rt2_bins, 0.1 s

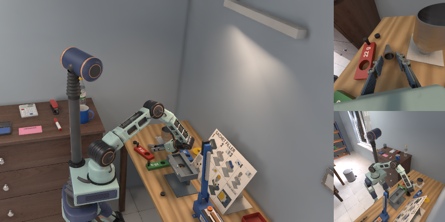R 453 342 807, -43 70 -57, 85 53 1, 45. Base. Camera -209 -1370 2099, 33 81 -48, 94 -33 9

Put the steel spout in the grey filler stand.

0 128 128 128 128 128 128 207 128 128 128
